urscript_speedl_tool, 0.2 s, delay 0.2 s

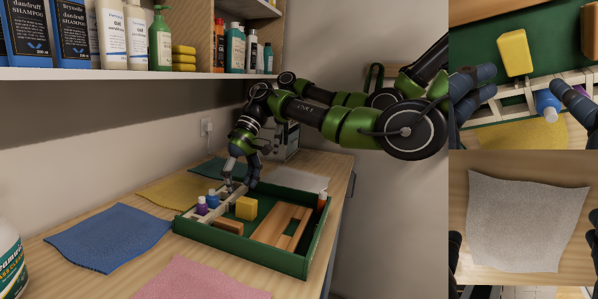R 217 257 980, 0 100 0, 37 0 93, 126, tips 0 -75 146, 12 74 147, -12 74 147. L 51 285 661, -1 100 0, -73 -1 -68, 53, tips 0 36 145, 12 -35 146, -12 -34 147. Base. Camera 386, 1 27 96, 100 -2 0

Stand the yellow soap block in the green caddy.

speedl(in_tool([0.000, 0.000, 0.000, 0.00, 0.00, 0.00]), a=5) # right
rq_move(0) # right
set_thumb([0.000, 0.000, 0.000]) # right
set_index([0.000, 0.000, 0.000]) # right
set_middle([0.000, 0.000, 0.000]) # right
speedl(in_tool([0.020, -0.006, 0.041, -0.01, -0.03, -0.61]), a=5) # left
rq_move(146) # left
set_thumb([0.000, 0.000, 0.000]) # left
set_index([0.000, 0.000, 0.000]) # left
set_middle([0.000, 0.000, 0.000]) # left
set_base([0.000, 0.000, 0.00])
